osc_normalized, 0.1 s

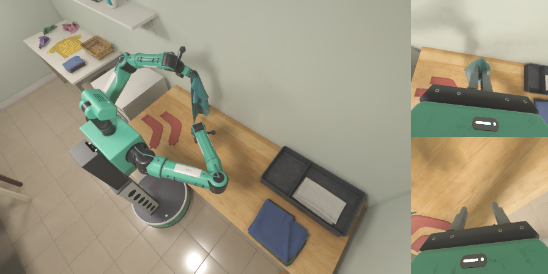R 437 -299 210, 0 -1 -100, -50 -87 1, 60. L 610 -117 638, 61 -1 -79, -1 -100 0, 6. Base. Camera 3 -848 1415, 35 40 -84, 66 -75 -8

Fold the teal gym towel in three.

[-0.001, -0.003, 0.000, 0.000, 0.000, 0.000, -0.09, -0.002, -0.004, 0.000, 0.000, 0.000, 0.000, 0.87, -0.041, -0.166, -0.001]
